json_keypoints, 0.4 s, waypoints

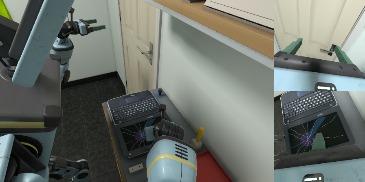R 489 -95 74, 7 65 -76, 99 -11 0, 0. L 410 505 354, 97 24 -7, 24 -97 -2, 110. Base. Camera 290 -484 663, 24 72 -65, 94 -35 -3
{"right": {"points": [480.3, -172.5, 165.4, 479.1, -93.7, 74.3, 498.9, -96.0, 74.2]}, "left": {"points": [293.4, 476.5, 362.9, 425.2, 442.4, 352.8, 393.9, 568.5, 356.0]}, "base": [0.0, 0.0, 0.000]}

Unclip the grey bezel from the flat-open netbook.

{"right": {"points": [480.4, -172.5, 166.3, 479.3, -93.8, 75.2, 499.2, -96.1, 75.2]}, "left": {"points": [306.1, 463.0, 358.7, 431.5, 439.2, 346.6, 416.0, 527.9, 347.0]}, "base": [0.2, 0.3, 0.000]}
